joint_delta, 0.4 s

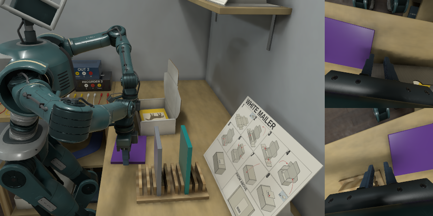R joints 103 63 -121 130 -99 71 -103, 337 -246 56, 1 0 -100, 18 98 0, 26. L joints 103 12 -118 105 97 -62 79, 378 6 56, -1 -1 -100, 17 99 -1, 26. Torso joints 385. Base. Camera 294 -1061 664, 19 88 -44, 98 -20 2

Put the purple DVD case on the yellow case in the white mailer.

R482485496492484487513500 L487499492490488508496500 B500500500
